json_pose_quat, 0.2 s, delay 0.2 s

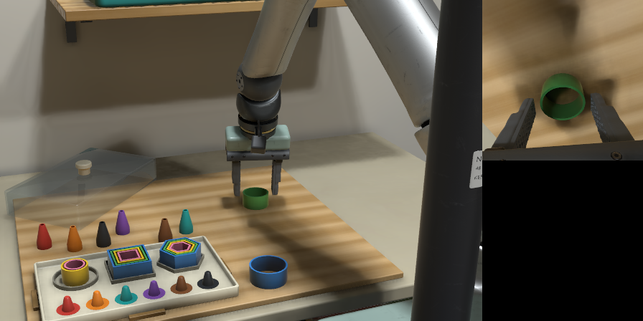R 586 79 46, 20 -5 -98, 26 96 0, 59. Base. Camera -519 507 537, 88 -32 -35, -34 -94 0
{"arm": {"position": [0.586, 0.079, 0.046], "rotation": [0.102, 0.132, 0.986, -0.013], "gripper": 0.059}, "base": [0.000, 0.000, 0.000]}

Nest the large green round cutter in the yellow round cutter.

{"arm": {"position": [0.586, 0.079, 0.034]}}
